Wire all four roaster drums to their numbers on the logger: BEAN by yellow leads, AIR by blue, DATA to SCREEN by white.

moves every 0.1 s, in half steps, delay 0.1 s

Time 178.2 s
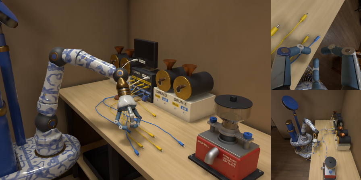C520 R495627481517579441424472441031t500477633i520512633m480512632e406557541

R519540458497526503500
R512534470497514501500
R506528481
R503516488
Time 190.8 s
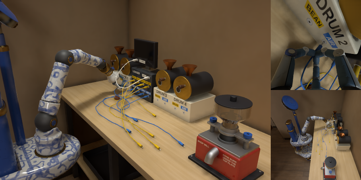C520 R476638656553577535576475440001t500490633i504503631m491506634e405565565

R509500504t500508495i494496496m510493492
R508498506t500509494i493496495m511493491
R509500504i493495494m512492490
R509502504
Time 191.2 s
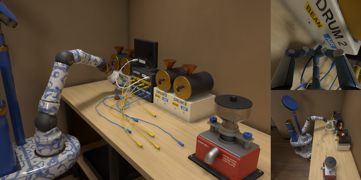C520 R476637656553577535576475441001t500490634i504503631m491506634e406566565

hold
hold
hold
hold
hold
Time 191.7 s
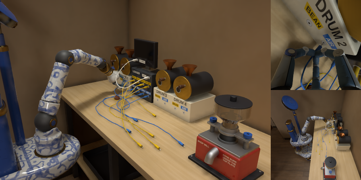C520 R476637657553577535576475441001t500490634i504502631m491506634e406566566

hold
R501502498
R492502494
R484500491
R480496490t500507495i495497497m509494493
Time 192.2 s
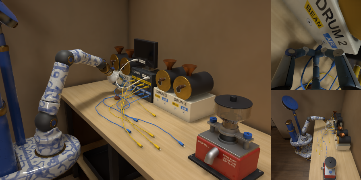C520 R475638656553577535576475440001t500490634i504502631m491506634e405565565

R480496490
R482496491
R488498493
R494500498
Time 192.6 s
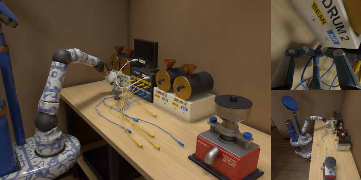C520 R472637654553577535576475440001t500490634i504503631m491506634e402563562

R498500499
hold
hold
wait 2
R505494504506498492500
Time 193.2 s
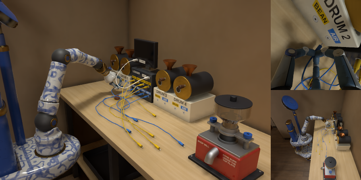C520 R470637653553577535576475440001t500490634i504503631m491506634e402563562

R507490509511496485500
R509490510511494483500
R511492509511494483500
R510498506508496490500
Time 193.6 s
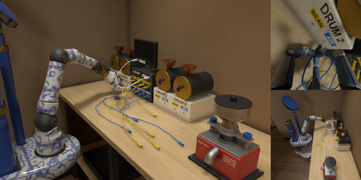C520 R472635655558570541576472441001t500490634i504503631m491506634e399562562

R511504505503498497500
R512508503
R510506502
R508504501
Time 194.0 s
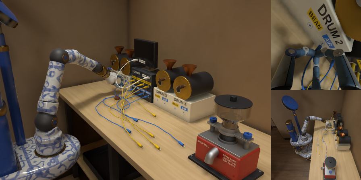C520 R475636657560566545576471441001t500490634i504503631m491506634e399563563

R508504501
R506500502
R503498503
R503498503t500508495i495497496
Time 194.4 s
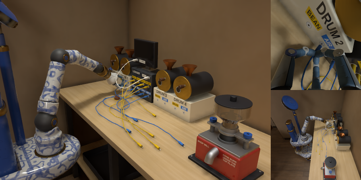C520 R476636657560566545576471441001t500490634i504503631m491506634e400563564

R503498503t500508494i494496495m510493491
Rt500509494i493496495m511492491
Ri493495494m512492490
hold
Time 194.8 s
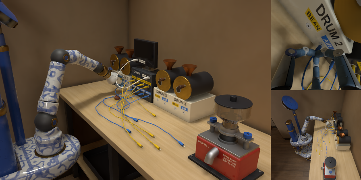C520 R476636657560566545576471441001t500490634i504503631m491506634e400563564

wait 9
R506500502t500511492i491494492m514491488
R508500506t500515489i486492487m518488483
R510500506m519488482
R510500506
R512498507
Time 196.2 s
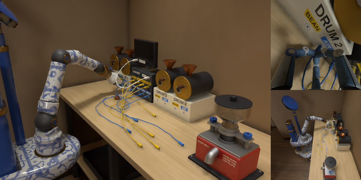C520 R477636658560566545576471442001t500490634i504503631m491506634e401564565

R514500508
R516502509
R517502511
hold
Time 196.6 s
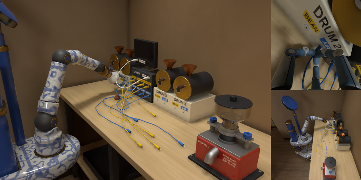C520 R478636659560566545576471441001t500490634i503502630m491506634e402565565

R512500507
hold
hold
R504500502
R499500497m519488483
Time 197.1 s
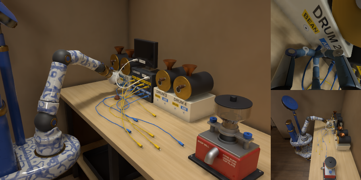C520 R478636659560566545576471442001t500490634i503502630m491506634e402565566

R497500497t500510491i492495492m514491487
Rt500500496i503501498m503497494
Rt500493499i511506502m495502498
Rt500492500m493503499
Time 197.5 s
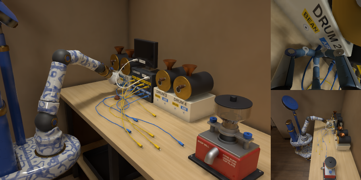C520 R478636659560566545576471441002t500490632i505503629m491506633e401564565

Rt500493501i509505503m492503501
R500500500t500497500i504502501m496502501
Rm499500500
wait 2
R500498500
R499496497
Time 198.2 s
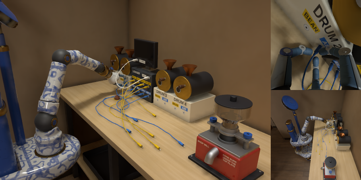C520 R478636658560566545576471441019t500482632i515508632m485509632e401564565

R497496497
Re490500503
R498500499
R494498498t500497500i503502500m497502500e486500503
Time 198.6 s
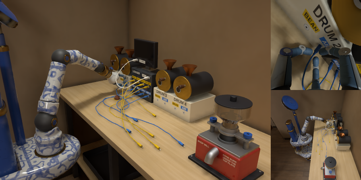C520 R478636658560566545576471441019t500482632i515508632m485509632e400564565

R484488487t500495500i505503500m495503500e479490489
R470478473
R462474456
R458470444
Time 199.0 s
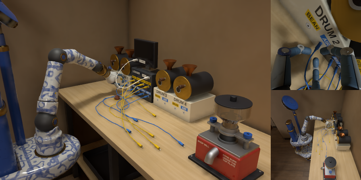C520 R475634656560566545576471441026t500478632i518510632m482511632e396562562

R456468428
R457468411
R459468395
R463470385
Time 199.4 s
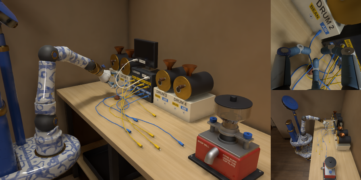C520 R464626640560566545576471441030t500477632i520511633m480512633e390555544

R468474377
R475478375
R486484375497502501500
R495488379497508501500
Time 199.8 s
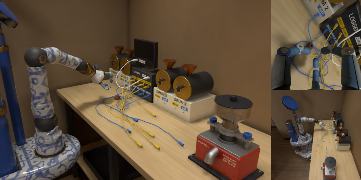C520 R457620614560565546576471442030t500477632i520511633m480512633e386554515

R503490393499522502500
R508494406500534504500
R514496402502546505500
R521498390502554505500
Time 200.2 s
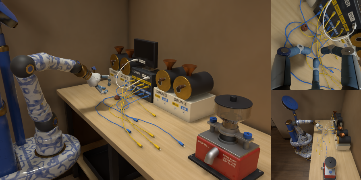C520 R457619590565566537567472432030t500477632i520511633m480512633e380559496

R530500385500558506500e482510480
R539502384500558506500e503508482
R544502386501558507500e495500502
R546504387501560507500e482490529
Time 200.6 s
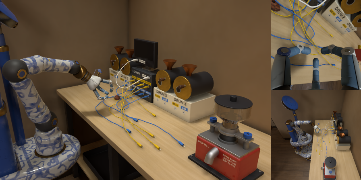C520 R464619565572569511536476410030t500477632i520511633m480512633e376562490

R551506387500560506500e488482545
R554508388499558508500e504478554
R558510390499558508500e519476564
R560512391499560508500e532476574
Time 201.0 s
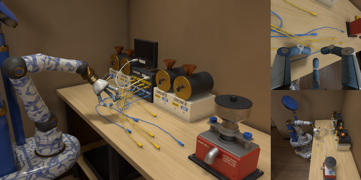C520 R474620540566573482497479402030t500477632i520511633m480512633e374559497

R558514390496558509500
R557518392496556509500
R555520397497554507500
R552524405497550507500
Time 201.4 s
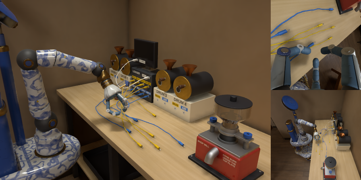C520 R486624516547577457459476412030t500477632i520511633m480512633e383554515

R546526415497544507500
R539528425497540507500
R531530439498534506500e586526574
R526532452498526506500e575528554
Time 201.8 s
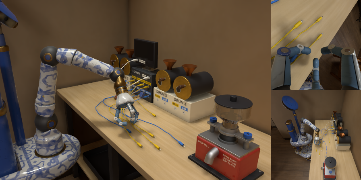C520 R495630497524579444434472431030t500477632i520511633m480512633e402555534

R517528468497514503500
R508524480498506499500
R502514490
R502506496
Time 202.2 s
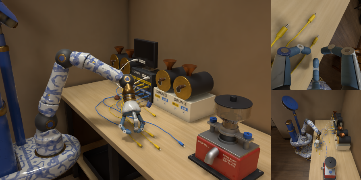C520 R499636489515579440426469441030t500477632i520511633m480512633e414560542

hold
hold
R500500500
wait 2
R506510490500486500500t500504500i497498500m503498500
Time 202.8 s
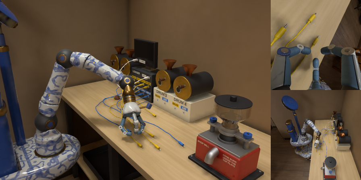C520 R499637489515579440426469441030t500477632i520511633m480512633e414560542

R511522479500470500500t500506500i496498500m504498500
R512526475500464500500i496498500m504498500
R511526479500466500500t500504500i496498500m504498500
R509528484500478500500t500499500i499499499m501499499
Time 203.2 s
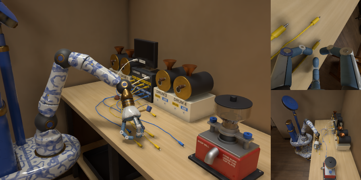C520 R501641486523579443435469431023t500481632i517510633m482510633e413559539

R506524490500490500500t500501499i496497498m504498498
R504516495t500503500i496498500m504498500
R499508497
Rt500503501i497498501m503498501
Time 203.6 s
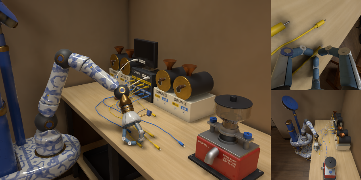C520 R503646483531579447445469422015t500484631i513507631m487508631e414559538

R499508497t500504501i496498501m503497501
R499508497i496498500m503497500
R499508497t500504501i495497500m504497500
Rt500501499i496497497m503497497
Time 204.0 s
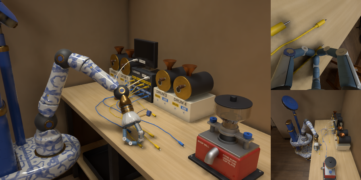C520 R503646483531579447445470422008t500488633i510506633m490507633e414559538

Rt500502498i495496496m504496496
Rt500502497
Ri496498498m503497497
R499506497t500503498i498499500
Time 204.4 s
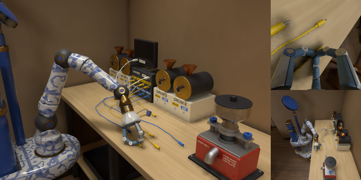C520 R503646483531579447445469422005t500488632i508504631m491506632e414559538

R498492499m504496497
R497476503t500504497i498499500m505496496
R492460514500496500500t500506496i497498499m506495495
R485452526502492501500
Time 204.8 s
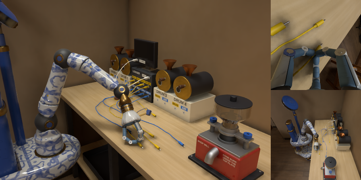C520 R502644483531579447445469422004t500488632i507504631m491506632e412559538

R476452544502488501500
R469452561504484500500t500505498i495498497m506495496
R458456576504482500500t500505497i494497496m507494495
R452460591504480500500t500506496i493497495m508493493
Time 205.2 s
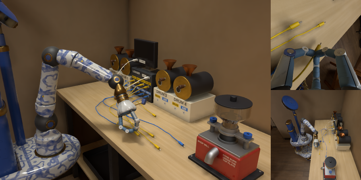C520 R498633493536580452453471417002t500489632i506503630m492506632e399555530

R448466602506478500500t500507496i493496496m509493493
R446472605506476500500
R445476609506476502500
R444480611506476502500
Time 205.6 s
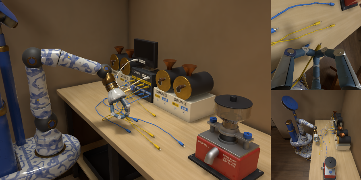C520 R487626515544581461467474409001t500490632i505502630m492506633e384554516

R441482612506476500500t500508495i493496495m510493492
R441484612507476499500
R443488613506476500500
R447490614508476501500e506500492
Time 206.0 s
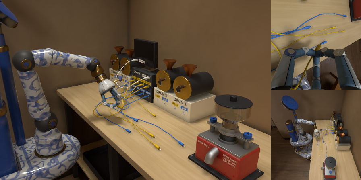C520 R474622539551582473484478404001t500490633i505502630m492506633e377555509

R447492614508476501500e512498498
R449492615507476499500e513498512
R448494617507476499500e513496521
R450498616507476499500e515494528
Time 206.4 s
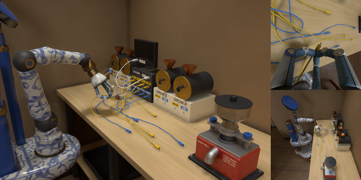C520 R463619564556582486502482402001t500490633i505502630m492506633e379555509

R452500617507476499500
R453500619507476499500
R453502619507474499500
R455506620507474499500
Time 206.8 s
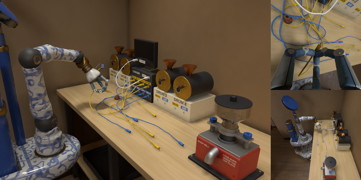C520 R453619589558581499519486403001t500490633i505502630m492506633e382554517

R457508621507476499500
R459508621508476497500
R460510620508474497500
R462514620508474497500
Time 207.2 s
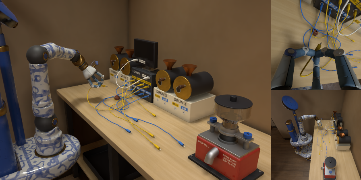C520 R443620616559580513535489407001t500490633i505502630m492506633e386553530

R464516624508474497500
R467516623508476497500
R470518622510476496500
R473520623510474496500
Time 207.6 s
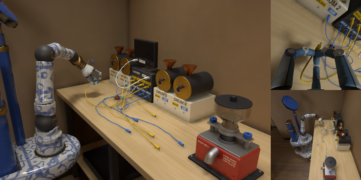C520 R435623642557577527551492415001t500490633i505502630m492506633e389556546

R478522623509474495500
R485524621509476495500
R494526616509476495500
R502526607506478496500
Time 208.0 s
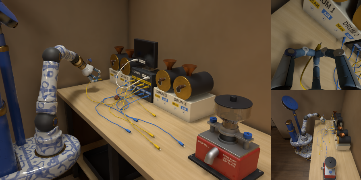C520 R431626665555574540564494423001t500490633i505502630m492506633e391562563

R512526593506482496500
R521526582508482497500
R527524565508484497500
R531522551505488498500
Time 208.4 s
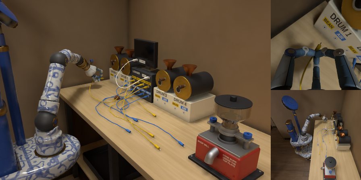C520 R432632689550570551575495435001t500490633i505502630m492506633e394571577

R528518537
R525512523503498499500
R515508511t500507495i494497496m509493493
R508504506t500506496i495498497m507494494
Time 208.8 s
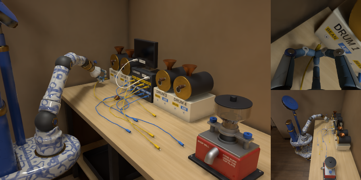C520 R438636698548568555579495439001t500490633i505502630m492506633e398577584

hold
hold
hold
hold
hold
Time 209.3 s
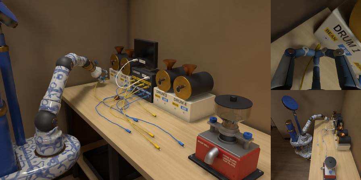C520 R439636699548568556579495439001t500490633i505502630m492506633e399578584

R506498507503506497500
R510496513506514492500
R510496517506518490500
R511496515506518490500
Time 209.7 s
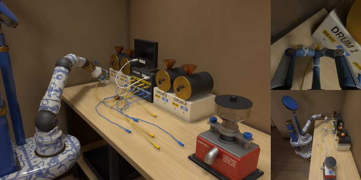C520 R440636701554565554574494433001t500490633i505502630m492506633e397579586

R511500511505512493500
R510504506
R510506502
R510508502
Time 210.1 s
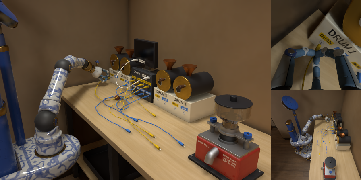C520 R443636703560561552569493428001t500490633i505502630m492506633e394584590

R508506501
R507504503
R505500504
R505498504
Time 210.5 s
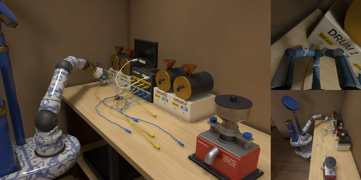C520 R445637703560561552569493428001t500490633i505502630m492506633e395585591

Ri494497496m508493493
R504498502t500507495m509493492
R504498502t500508495i493496495m510492492
hold
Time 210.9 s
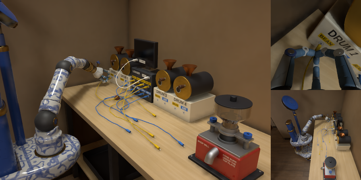C520 R445637704560561552569493428001t500490633i505502630m492506633e395585591

hold
R506498502t500512492i488494491m515490487
R509498504t500514490i486492488m517489484
R511500505m518488484
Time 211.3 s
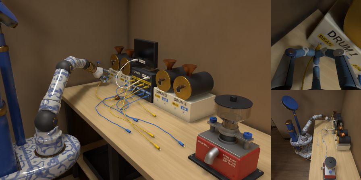C520 R445637704560561552569493428001t500490633i504502630m492506633e395585592

R511500505t500514489m518488483
R513500505
R517500507
R519500508
